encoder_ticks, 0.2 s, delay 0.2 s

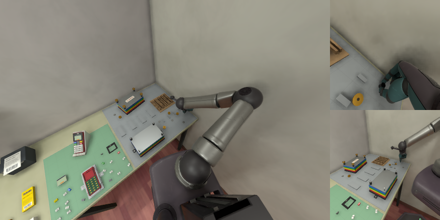R joints 61 69 58 112 61 -67 -59, 502 -195 886, 0 0 -100, 50 -86 0, 2, tips 14 33 124, 16 57 126, 6 44 69, -10 40 62, -21 40 56. Torso joints 760. Base. Camera 14 131 1638, 58 -17 -80, -28 -96 0
2747,2832,2707,3318,2740,1282,1374,2,14,33,124,16,57,126,6,44,69,-10,40,62,-21,40,56,760,0,0,2048

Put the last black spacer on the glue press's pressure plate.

2812,2678,2863,3369,2929,1244,1280,0,17,46,120,18,45,122,6,44,66,-10,41,58,-21,40,53,760,0,0,2048
